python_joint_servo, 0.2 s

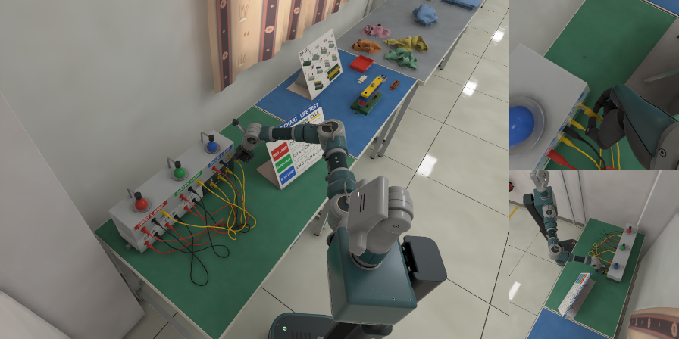R joints 82 92 -103 78 -94 53 -63, 438 -634 125, 57 32 -75, -34 -74 -58, 1, tips 19 35 107, 19 57 108, 7 45 62, -10 43 56, -22 42 51. Torso joints 745. Base. Camera 341 374 1249, 0 -65 -76, -100 -5 5
arm.servo_j([1.433, 1.613, -1.795, 1.358, -1.636, 0.919, -1.106])
arm.gripper.move(0.001)
arm.move_thumb(0.019, 0.035, 0.107)
arm.move_index(0.019, 0.057, 0.108)
arm.move_middle(0.007, 0.045, 0.062)
arm.move_ring(-0.010, 0.043, 0.056)
arm.move_little(-0.022, 0.042, 0.051)
torso.move(0.745)
base.move(0.000, 0.000, 0.000)

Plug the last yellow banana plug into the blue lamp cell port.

arm.servo_j([1.431, 1.600, -1.794, 1.338, -1.628, 0.919, -1.115])
arm.gripper.move(0.000)
arm.move_thumb(0.020, 0.039, 0.105)
arm.move_index(0.020, 0.052, 0.105)
arm.move_ring(-0.010, 0.044, 0.055)
arm.move_little(-0.021, 0.042, 0.051)
